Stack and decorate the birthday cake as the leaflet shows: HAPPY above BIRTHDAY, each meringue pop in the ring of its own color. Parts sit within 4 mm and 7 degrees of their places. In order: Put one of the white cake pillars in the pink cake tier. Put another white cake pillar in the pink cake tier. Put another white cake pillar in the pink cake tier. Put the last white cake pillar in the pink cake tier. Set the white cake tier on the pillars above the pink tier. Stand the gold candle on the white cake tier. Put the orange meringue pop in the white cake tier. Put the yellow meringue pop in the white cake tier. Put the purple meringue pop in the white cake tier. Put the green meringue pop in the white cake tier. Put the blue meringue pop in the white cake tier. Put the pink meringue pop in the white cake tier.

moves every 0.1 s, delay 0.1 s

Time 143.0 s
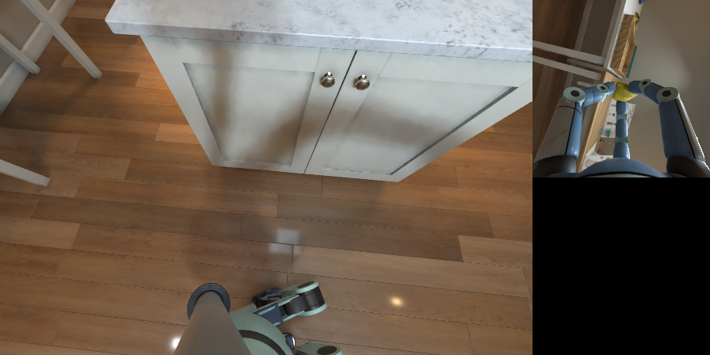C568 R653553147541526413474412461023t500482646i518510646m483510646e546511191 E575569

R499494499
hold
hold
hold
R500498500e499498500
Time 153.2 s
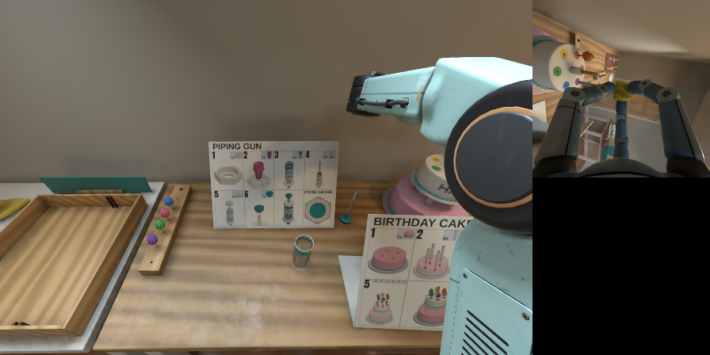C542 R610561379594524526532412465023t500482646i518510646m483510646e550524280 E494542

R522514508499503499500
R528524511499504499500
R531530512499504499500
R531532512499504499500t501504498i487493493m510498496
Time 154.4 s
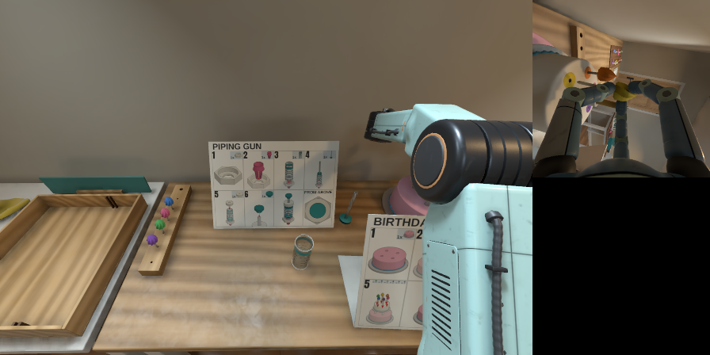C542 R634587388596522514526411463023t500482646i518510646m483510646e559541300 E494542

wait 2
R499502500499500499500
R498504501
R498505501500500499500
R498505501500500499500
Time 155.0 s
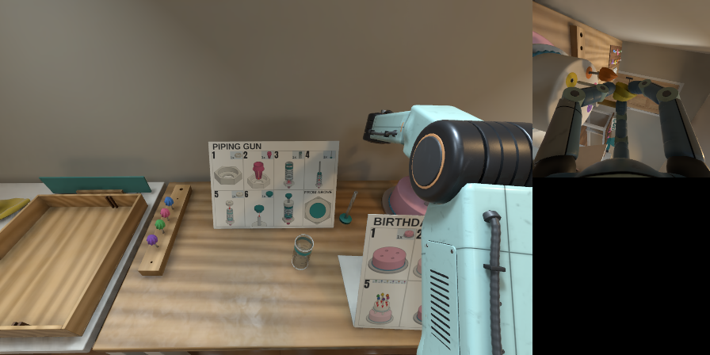C542 R634588388597521514525410464023t500482646i518510646m483510646e559542301 E494542

R499506500
R500506500
R500506500
R500506500
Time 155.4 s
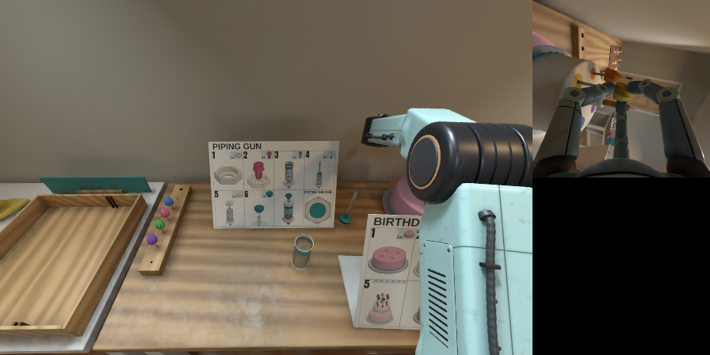C542 R634590388597521514524410464023t500482646i518510646m483510646e559543301 E494542

R500505500
R500505500
R500506500
R500506500
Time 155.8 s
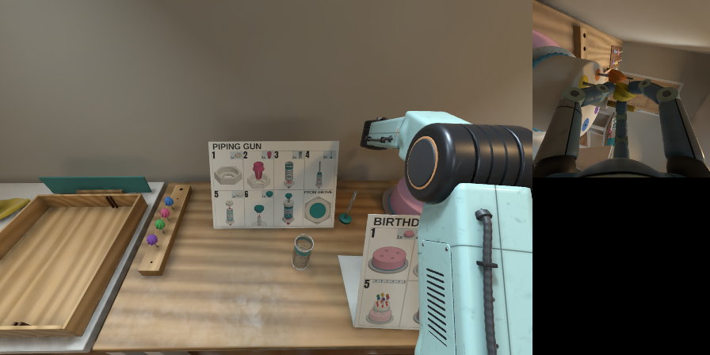C542 R634593388597521514524410464023t500482646i518510646m483510646e559544302 E494542

R500506500
R500505500499500500500
R500505500
R500506501499500499500
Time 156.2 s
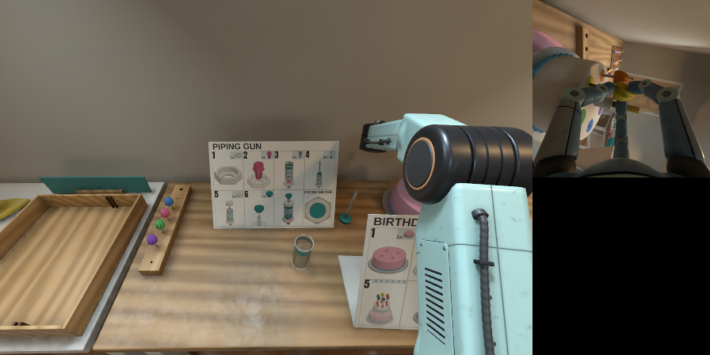C542 R634595388597521514524410465023t500482646i517510646m483510646e559545303 E494542

R500506501498500499500
R500506501
hold
hold
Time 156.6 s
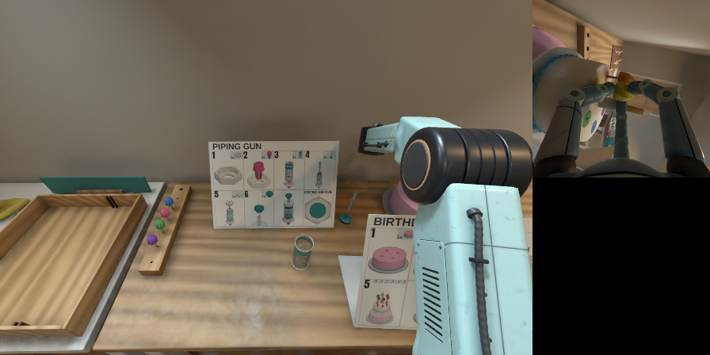C542 R634597389597520514523409466023t500482646i517510646m483510646e559546304 E494542

hold
Rt500502499i494497497m505499498
Rt500501500i499500500m501500500
Rt500498500i502501500m498501500
Rt500496500i503502500m496502500
Rt500495500i503502500m496502500
Rt500497500
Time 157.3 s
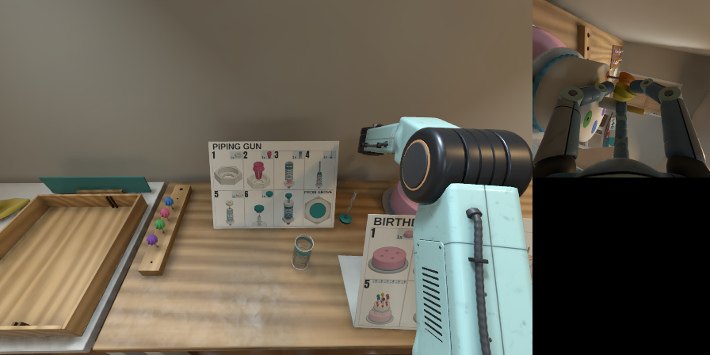C542 R634597389597520514524409466030t500478646i521512646m480512646e559546304 E494542

Rt500498500
Rt500499500m499501500
R493500499t500499500
R481500497t500498500i501500500
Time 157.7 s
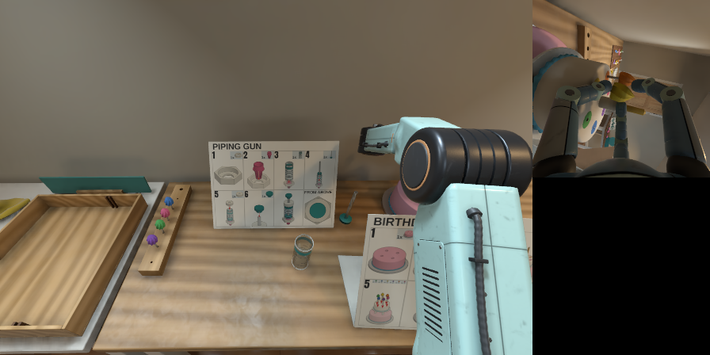C542 R632597388597520514524409466034t500476646i522513646m478513646e559546304 E494542

R468498493499500501500
R458496488497499503500
R453496482495497505500t500499501i501501500
R452495476493495507500m499500500
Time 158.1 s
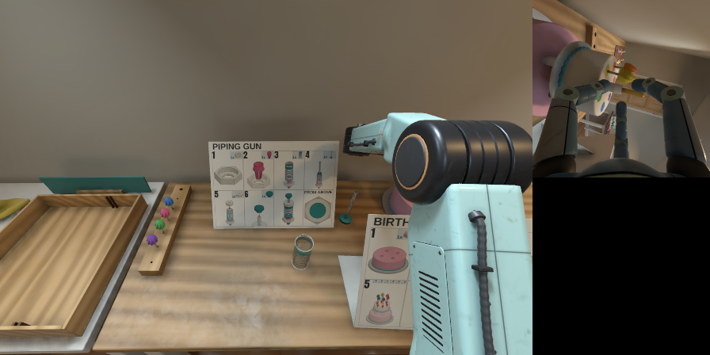C542 R615596383596524515528409471036t500474646i523513646m478513646e552539298 E494542

R453494472492493509500
R453494470490492510500
R453495469490491511500
R453495470490490511500
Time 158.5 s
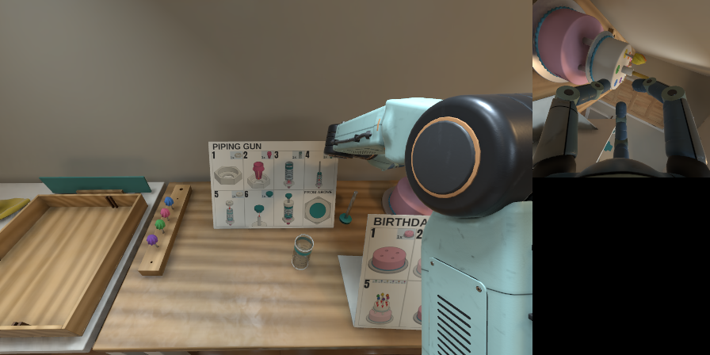C542 R595594371589539523543410487037t500473647i523513646m477513646e546525283 E494542

R452496471490489511500
R452498472490489510500
R451500474490488510500
R450501476491487509500
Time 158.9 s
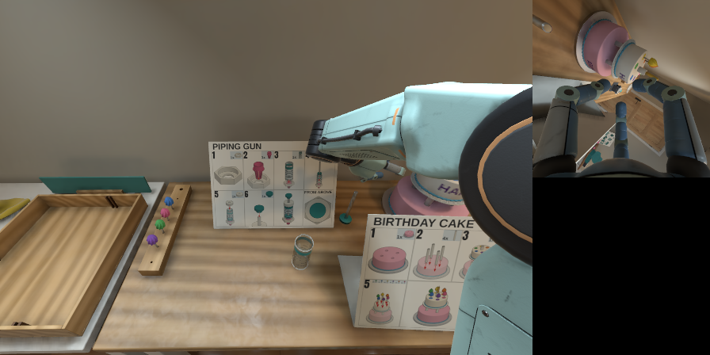C542 R574594359578555531555417508037t500474647i523514646m477513646e544517267 E494542

R449502478491487508500
R448504481492487508500
R447506484493486508500
R447508485493486507500
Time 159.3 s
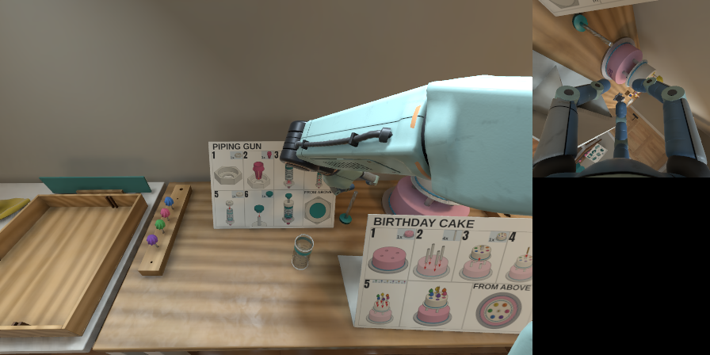C542 R551596350564566539560425529037t500474647i523514646m477513646e544513257 E494542

R447508487494486506500
R446510490494486505500
R446511491495486505500
R446511492495486505500
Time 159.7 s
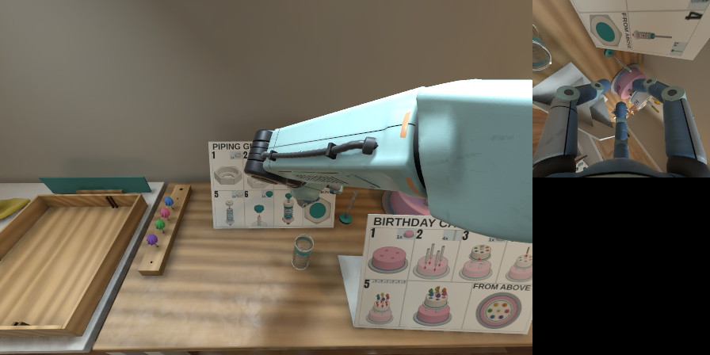C542 R528600345550574545557432547037t500474647i523514646m477513646e542513256 E494542

R446511493496486505500
R445511494496485505500
R445512494497485504500
R446512494498485504500
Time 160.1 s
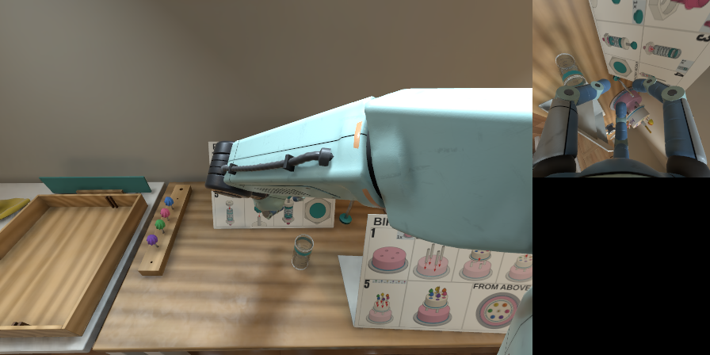C542 R504605342536579550548438562037t500474647i523514646m477513646e537515259 E494542

R446512494498485504500
R446511494498484503500
R445512494499484503500
R445511493500484503500
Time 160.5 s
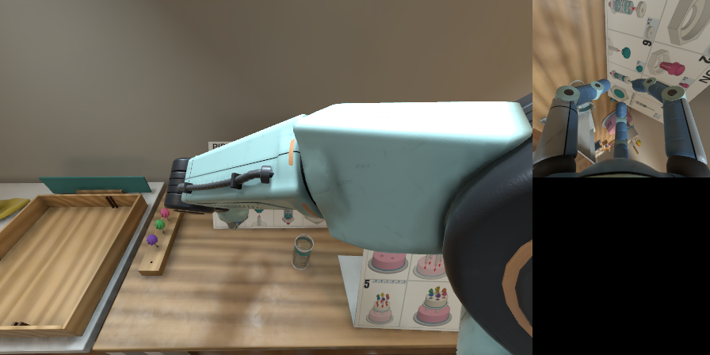C542 R480610339521581555535442573037t500474647i523514646m477513646e529517262 E494542

R445511492500483503500
R445510492501483504500
R446510492501483503500
R446510491502482503500
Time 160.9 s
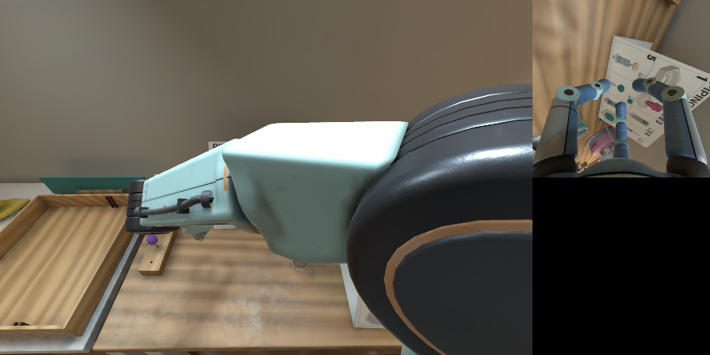C542 R456614336504581558519442579037t500474647i523514646m477513646e520521264 E494542

R446511491503483503500
R446511491504483503500
R446513492505483503500
R447515492506483502500
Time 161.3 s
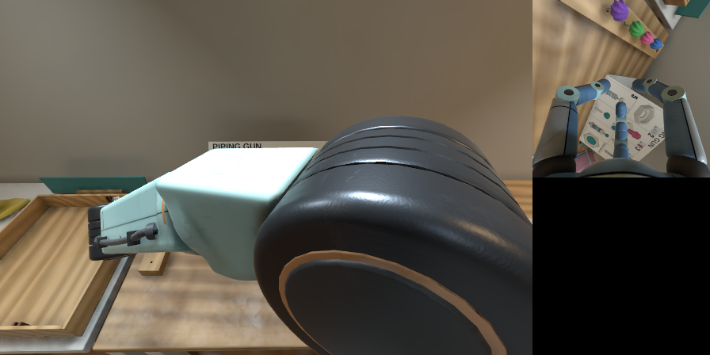C542 R433619332487578562501438578037t500474647i523514646m477513646e510526265 E494542

R453517495505485502500
R464518498504489502500
R479515501503493502500
R491508501
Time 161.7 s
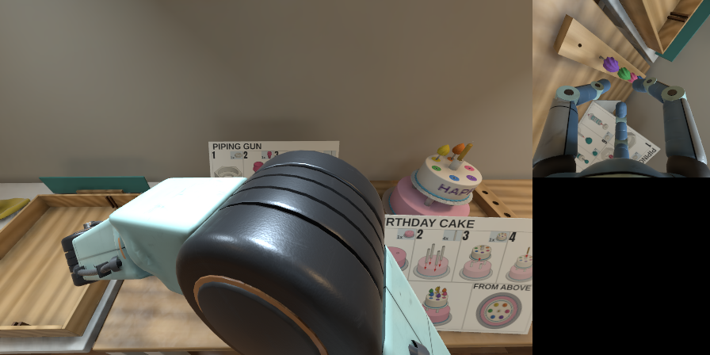C542 R417626330475574563490433574037t500474647i523514646m477513646e501533266 E494542

hold
hold
R499511503500499500500
R497523505
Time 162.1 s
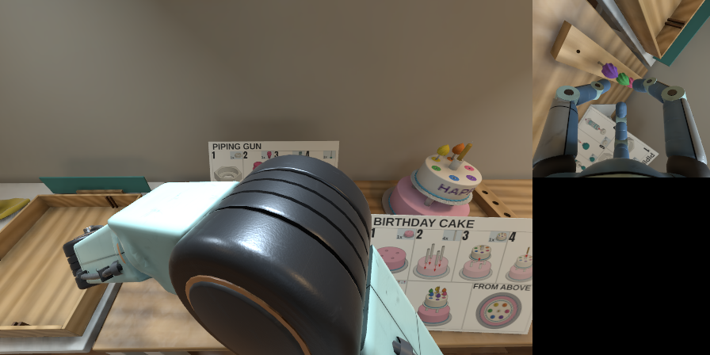C542 R416628331474573563489433573037t500474647i523514646m477513646e499534267 E494542

R496528508
R495525510
R496520510
R497515508
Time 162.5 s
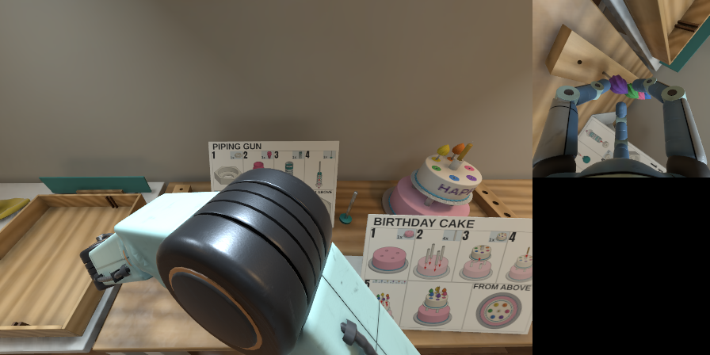C542 R414639335474573563489433573037t500474647i523514646m477513646e494540271 E494542

R498508505
hold
hold
Rt500505500i496498500m504498500
R500501500
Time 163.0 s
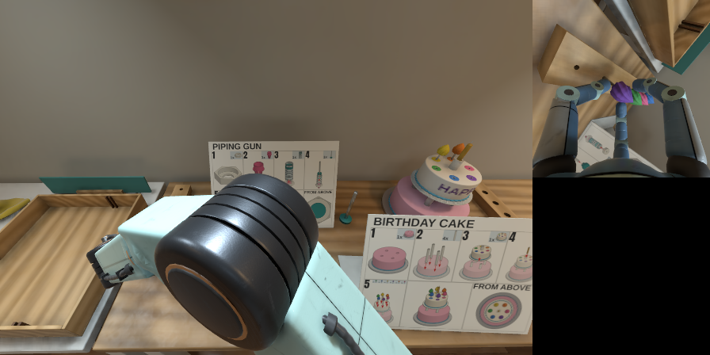C542 R414641336474573563489433573037t500474647i523514646m477513646e493542272 E494542

Rt500505500m504498500
R500500500t500501500i496498500m504498500
Ri496498500m504498500
Ri501500500m504498500
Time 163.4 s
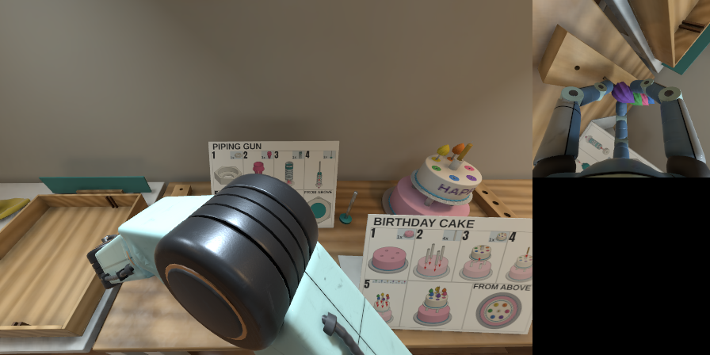C542 R414641336474573563489433573028t500478647i519512647m481511647e493542272 E494542

Rt500504499i498498499m502499499
Rt500508497i492495496m507496496
Rt500510496i489494495m509495495
hold
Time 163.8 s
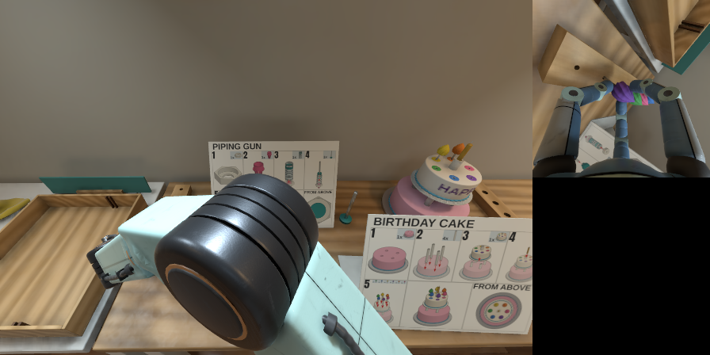C542 R414641336474573563489433573026t500479647i519511646m483510646e493542272 E494542

Rt500508497
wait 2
R500489500
R501478500
R504470501
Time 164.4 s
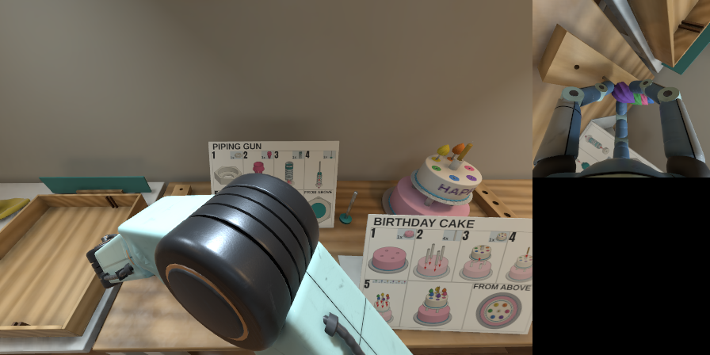C542 R414638336474573563489433573025t500479646i519511646m483510646e495539271 E494542

R511468502
R524468505498502499500
R538469509497504499500
R545475510497504499500t500509497i489493495m509494496
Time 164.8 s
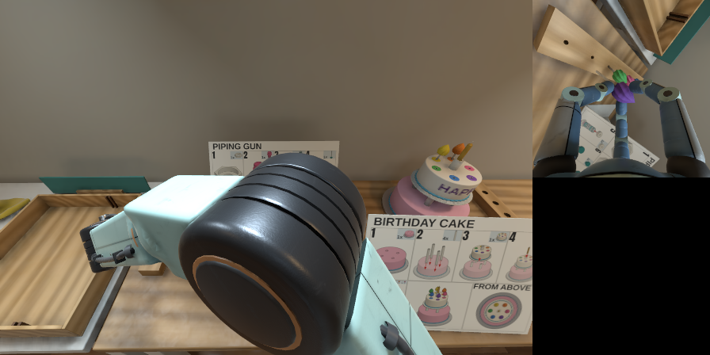C542 R421624338475574562490434575025t500479647i519511646m483510646e506530269 E494542

R548479510497504499500t500510496i487492494m511493495
R549481510497504499500t500511495i486492493m512493494
R550483510496505499500
R550484510496505498500
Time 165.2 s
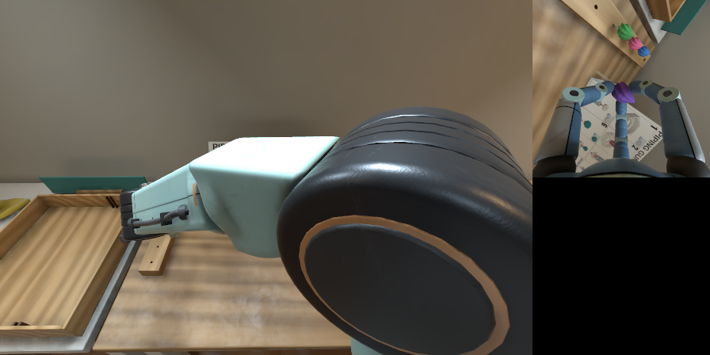C542 R442615342479577560494438578024t500480646i518511646m483510646e521522266 E494542

R550485510497505498500
R550486510498505499500
R550486510497505499500
R552486510497505498500
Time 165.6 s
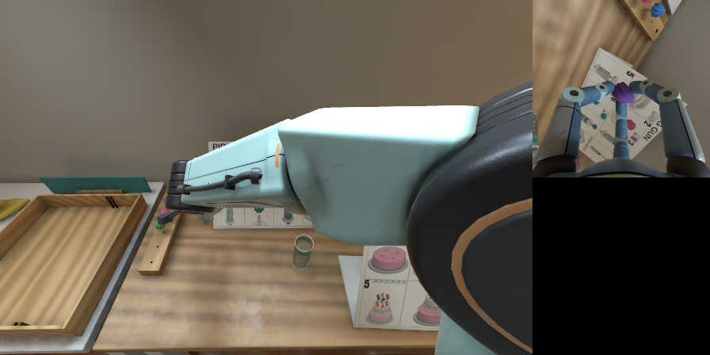C542 R464609346484580558498441581024t500480646i518511646m483510646e534516261 E494542

R552487509498505498500
R551487509498505499500
R551487509498505499500
R552487509498505498500
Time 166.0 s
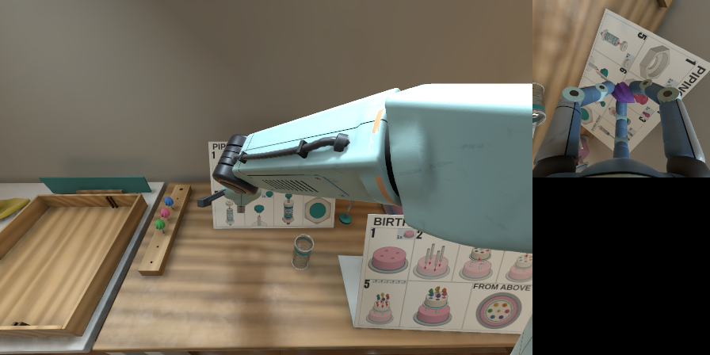C542 R487603350489582556503444583024t500480646i518511646m483510646e544513254 E494542

R551488508499505498500
R552488508499505498500
R552488508499506498500
R553488508499506499500
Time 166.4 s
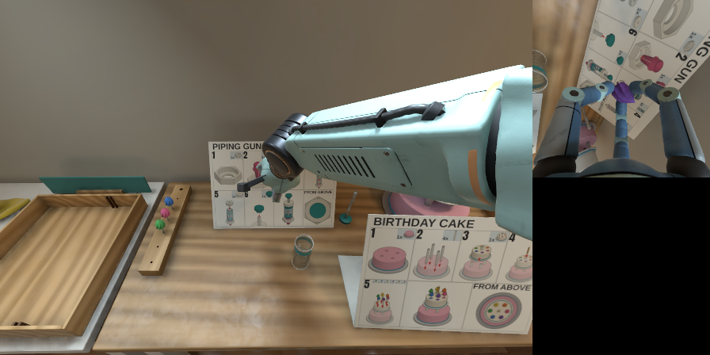C542 R510598354495583555508445583024t500480646i518511646m483510646e549511248 E494542

R552489508500505499500
R552490507500505498500
R553490507500506498500
R552490506501506499500
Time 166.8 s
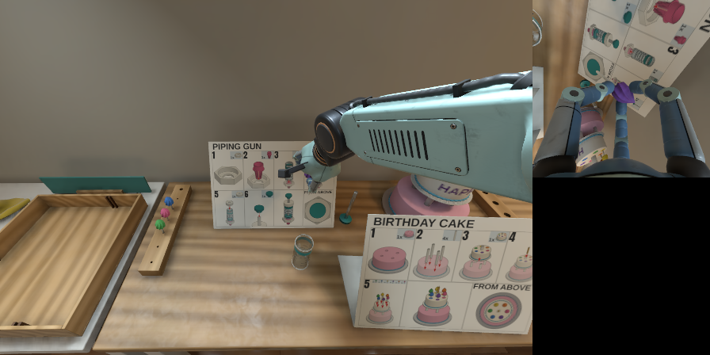C542 R532593357500584555514446583024t500480646i518511646m483510646e550510243 E494542

R553490506501505499500
R553491505501505498500
R553492505501506498500
R554492505502506499500
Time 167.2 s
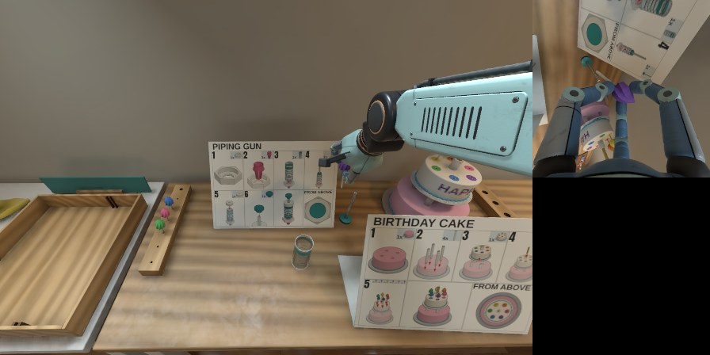C542 R556589359505583556519445581024t500480646i518511646m483510646e549510243 E494542

R553493505502505499500
R554494504502505499500
R554494504502505499500
R554494503503505499500
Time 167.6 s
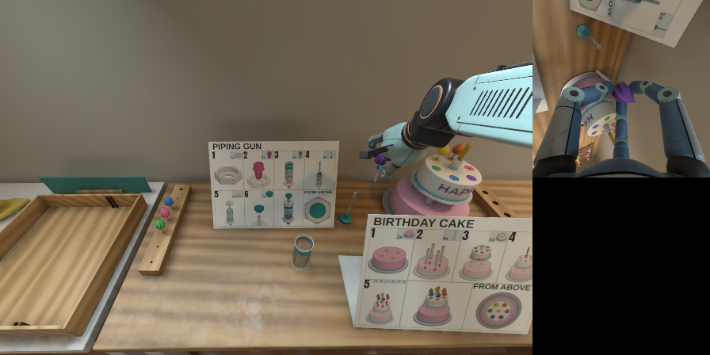C542 R579586361509581557525442578024t500480646i518511646m483510646e549511247 E494542

R553495503503505499500
R553495503503505499500
R553496503503505499500
R553497502503505499500
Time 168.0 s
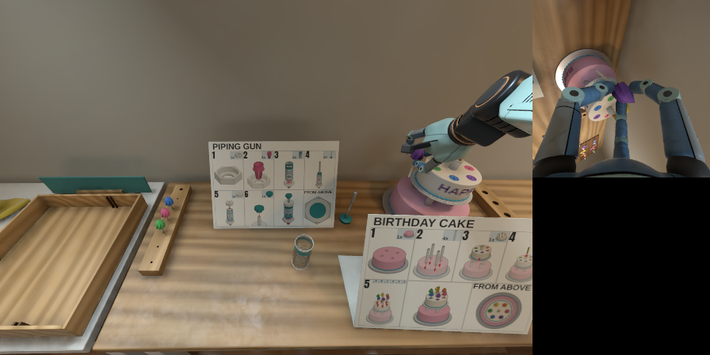C542 R602583363513579560530439573024t500480646i518511646m483510646e553512254 E494542

R553498502503504499500
R554498502503504499500t501508496i488492494m511495495
R553499502503505500500t501509496i487491493m512494494
R553500502504505500500i488492494m511495495
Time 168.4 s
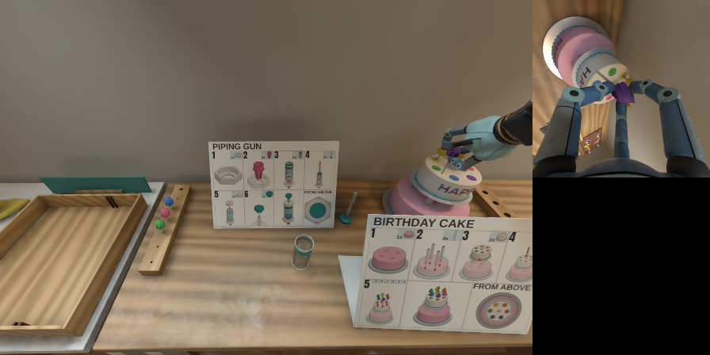C542 R626582364517576562534436569025t500479646i518511646m484510646e562516262 E494542

R550502502504504499500i487492493m512494494
R541506501503503499500t501510496i486492493
R530508500502502500500m512493494
R515505500
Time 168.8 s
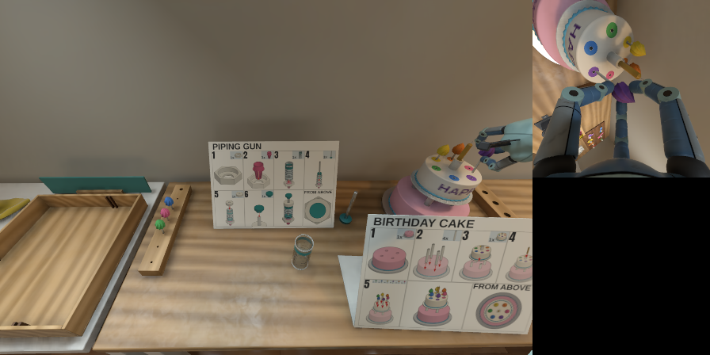C542 R645584365520574565538433564024t500479646i519511646m484510646e572520268 E494542

R505502500501501499500
Rt501507497i490494495m508496496
R499500500t501507497
Rt501507497
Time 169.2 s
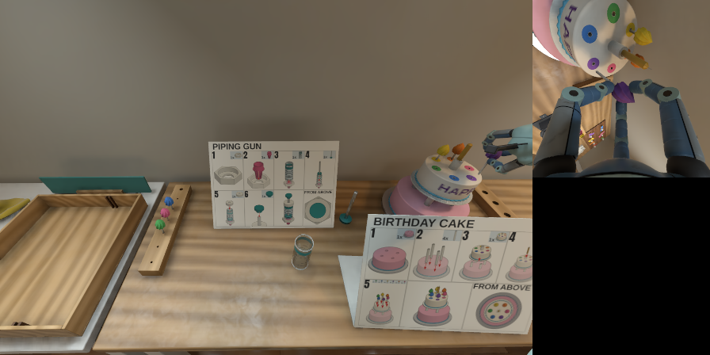C542 R648585365521573565538432563025t500479646i519511646m484510646e573520268 E494542

Rt501507497
R499501500501500501500
R499502500502500502500
R500503500503500502500
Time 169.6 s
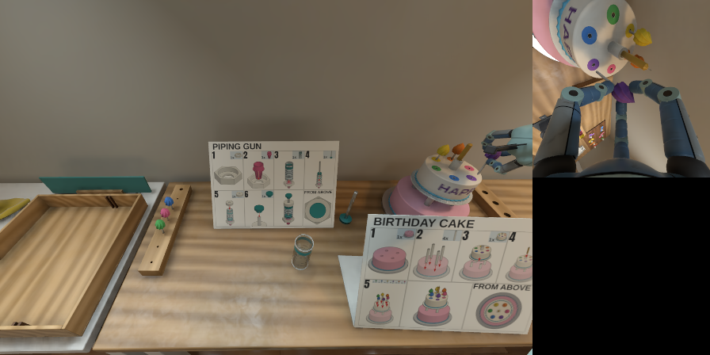C542 R648585365520572566539432562025t500479646i519511646m483510646e573520268 E494542

R500505500503500502500
R500505500503500502500
R500505500
R500506500
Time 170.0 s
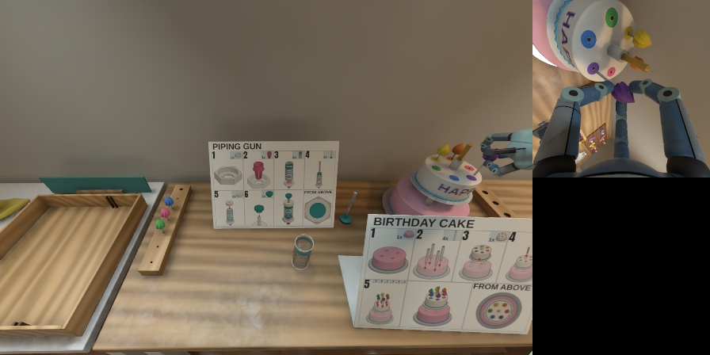C542 R648587366518570569541431559025t500479646i519511646m483510646e573520268 E494542

R500506500501500500500t501508497i489494495m507496497
R500505500
R500505500
R500506500
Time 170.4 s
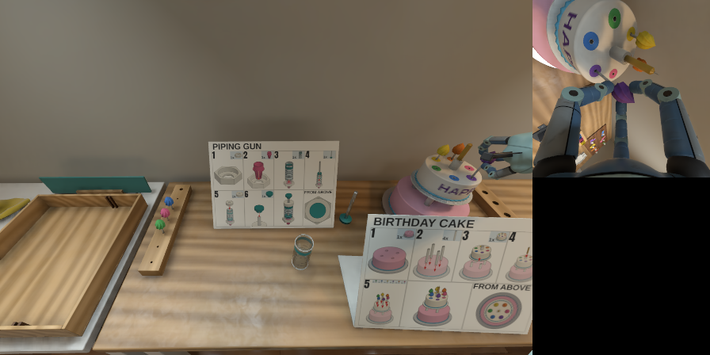C542 R648589366518569570541430559025t500479646i518511646m483510646e574520268 E494542

R500506500
R500505500
R500505500
R500505500
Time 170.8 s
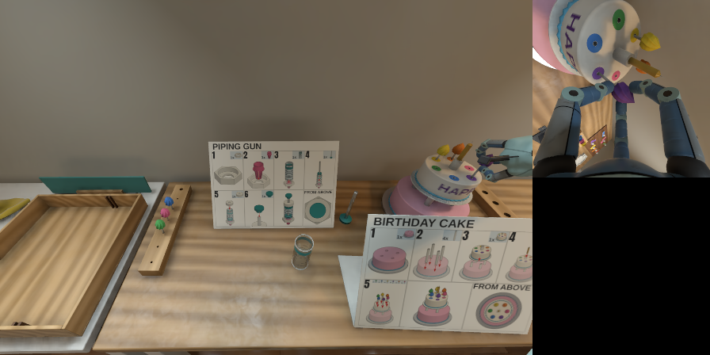C542 R648592366518569570541430559025t500479646i518511646m483510646e574521269 E494542

R500505500
R500505500
R500505500
R500506500500500501500
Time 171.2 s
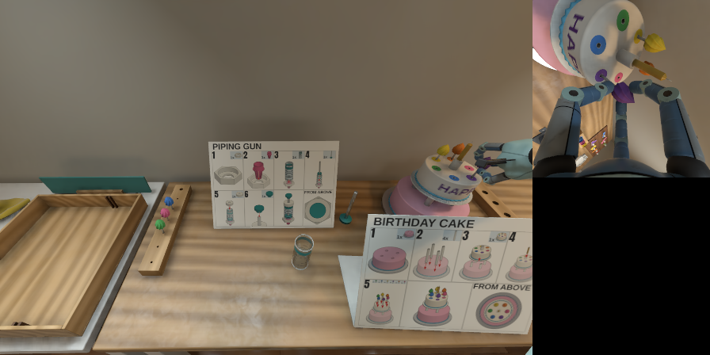C542 R648594366518569570541430559025t500479646i518511646m483510646e575521269 E494542

R500506500
R501505500500500502500
R501504500500500502500
R502505500500500502500
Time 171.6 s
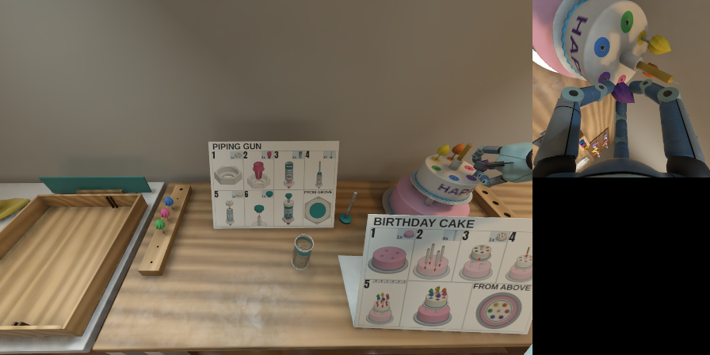C542 R648596366516570570542431559025t500479646i518511646m483510646e576522270 E494542

R502506500500500502500
R501504500500500502500
hold
hold
